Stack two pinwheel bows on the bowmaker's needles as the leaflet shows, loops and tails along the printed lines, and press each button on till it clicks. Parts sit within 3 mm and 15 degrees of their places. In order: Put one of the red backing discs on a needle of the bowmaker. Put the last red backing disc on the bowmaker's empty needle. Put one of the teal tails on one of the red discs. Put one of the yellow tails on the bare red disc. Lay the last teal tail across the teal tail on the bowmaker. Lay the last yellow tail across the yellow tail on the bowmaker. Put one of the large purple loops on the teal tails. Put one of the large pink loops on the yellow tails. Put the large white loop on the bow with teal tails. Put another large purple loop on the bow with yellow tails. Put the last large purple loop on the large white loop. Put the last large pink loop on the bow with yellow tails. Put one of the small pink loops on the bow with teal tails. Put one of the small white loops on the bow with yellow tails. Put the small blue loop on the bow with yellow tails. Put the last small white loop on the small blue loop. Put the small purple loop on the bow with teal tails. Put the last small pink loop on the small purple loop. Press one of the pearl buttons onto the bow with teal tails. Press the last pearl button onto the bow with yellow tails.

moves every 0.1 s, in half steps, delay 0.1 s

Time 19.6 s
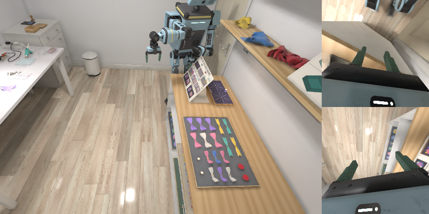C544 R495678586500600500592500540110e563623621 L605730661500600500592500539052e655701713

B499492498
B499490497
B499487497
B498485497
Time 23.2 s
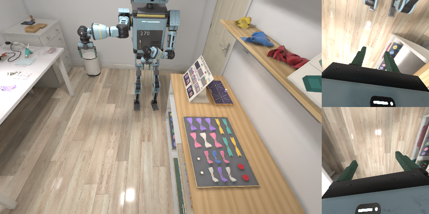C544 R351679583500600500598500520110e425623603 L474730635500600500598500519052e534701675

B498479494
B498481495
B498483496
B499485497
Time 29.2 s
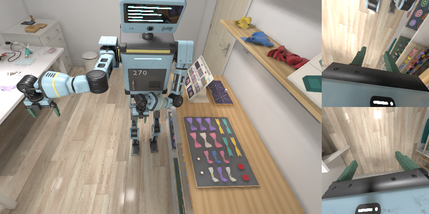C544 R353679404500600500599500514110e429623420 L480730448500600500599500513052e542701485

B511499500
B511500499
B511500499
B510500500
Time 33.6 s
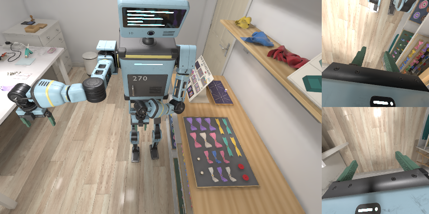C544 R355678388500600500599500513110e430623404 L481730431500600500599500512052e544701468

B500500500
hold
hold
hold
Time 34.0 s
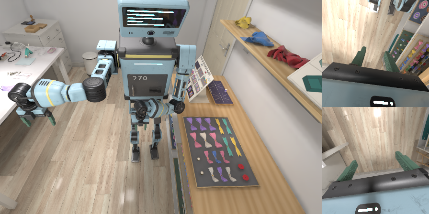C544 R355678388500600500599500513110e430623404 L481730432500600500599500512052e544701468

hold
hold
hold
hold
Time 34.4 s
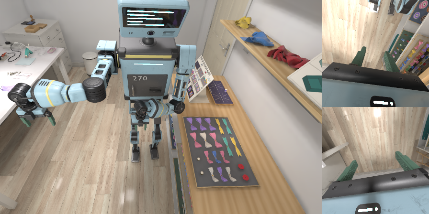C544 R355678388500600500599500513110e430623404 L481730432500600500599500512052e544701468

hold
hold
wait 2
B504499500
B514498499
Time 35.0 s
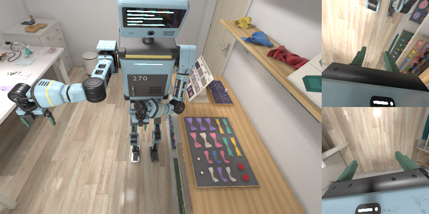C544 R355678388500600500599500513110e430623404 L481730432500600500599500512052e544701468

B529495498
B543492497
B552490497
B556490497
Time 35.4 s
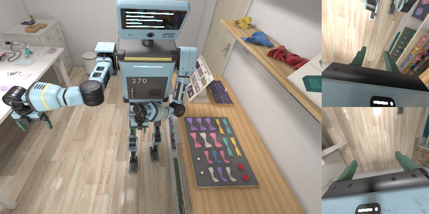C544 R354678379500600500599500513110e429623393 L481730421500600499599500512052e543701456

B554491497
B548492497
B538493497
B525495498
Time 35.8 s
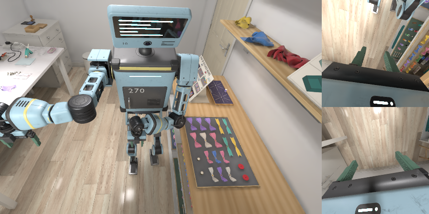C544 R351679353500600500599500512110e426623365 L479730394500600500599500511052e542701427

B510498500
hold
hold
hold
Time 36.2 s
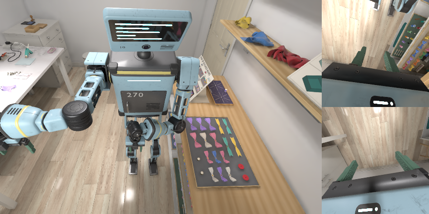C544 R351679348500600500599500512110e426623363 L478730389500600500599500511052e541701425

hold
hold
hold
hold
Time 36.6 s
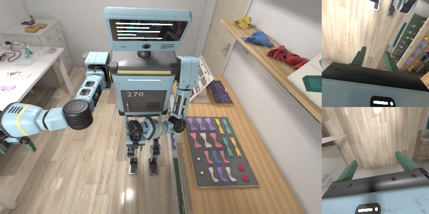C544 R351679349500600500599500512110e426623363 L478730390500600500599500511052e541701425

hold
hold
E502500
E517501
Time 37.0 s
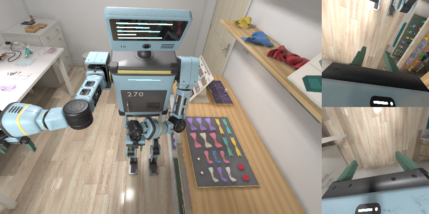C544 R351679349500600500599500512110e426623363 L478730390500600500599500511052e541701425

E545504
E580507
E610510
E629511
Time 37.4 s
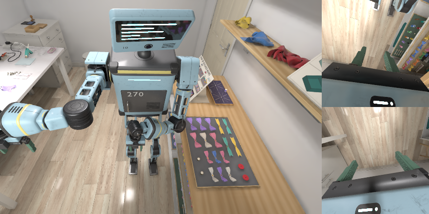C544 R351678349500600500599500512110e426623363 L478730390500600500599500511052e541701425

E633512
E622511
E597508
E562505
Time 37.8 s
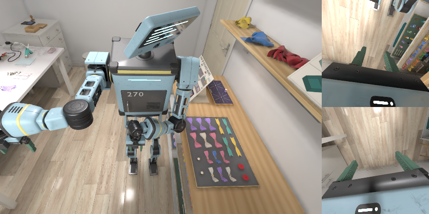C544 R351678349500600500599500512110e426623363 L478730390500600500599500511052e541701425

hold
hold
hold
hold
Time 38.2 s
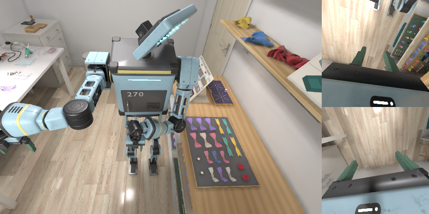C544 R351678349500600500599500512110e426623363 L478730390500600500599500511052e541701425

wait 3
E486499
E459498
E425497
E396495
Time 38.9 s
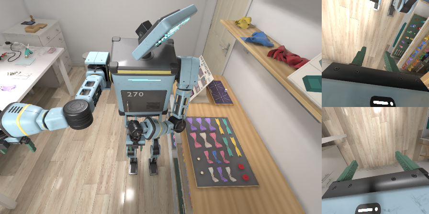C544 R351678349500600500599500512110e426623363 L478730390500600500599500511052e541701425

E381495
E383495
E403495
E436497
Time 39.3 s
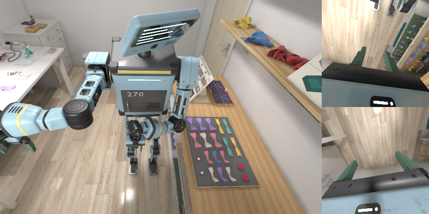C544 R351678349500600500599500512110e426623363 L478730390500600500599500511052e541701425

hold
hold
hold
hold
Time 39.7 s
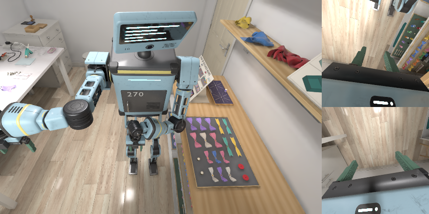C544 R351678349500600500599500512110e426623363 L478730390500600500599500511052e541701425

hold
hold
L507500494500494500500
L515500484500488500500
L527500476500480500500
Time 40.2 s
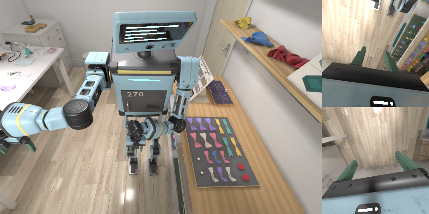C544 R351678349500600500599500512110e426623363 L479730389500600500599500514052e541701425

L535500466500472500500e519498495
L545500457500464500500e523496492
L555498447500456500500
L559498442500452500500
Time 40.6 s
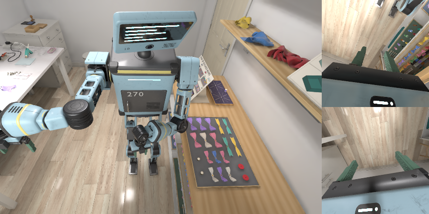C544 R351678349500600500599500512110e426623363 L489730379500600500591500541052e546701424

L561498442500452500500
L562500441500452500500
L562500441500450500500
L562500441500450500500
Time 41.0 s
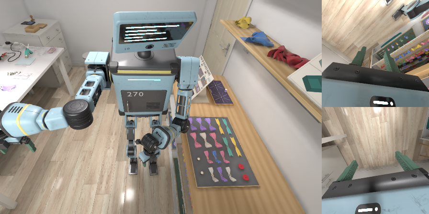C544 R351678349500600500599500512110e426623363 L501729368500600500574500568052e548700423

L562498441500452500500
L562498441500452500500
L563498443498450499500
L564500446498450499500
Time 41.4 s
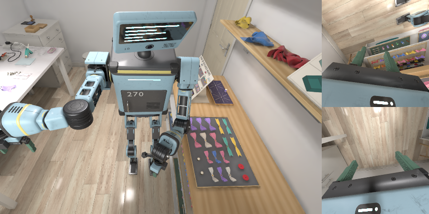C544 R351678349500600500599500512110e426623363 L516729353499600500539500592052e550698418

L566500446500450500500e514484475
L570498448501452498500
L571498451501452498500
L571498457498450499500
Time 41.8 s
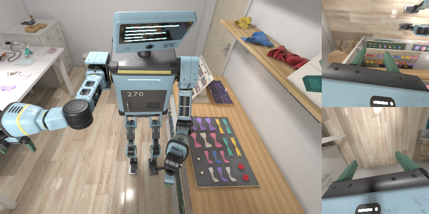C544 R351678349500600500599500512110e426623363 L529729343500600501507499600052e552695414

L574496460498450499500
L576498465500452500500
L579496469500452500500
L581498474498452499500
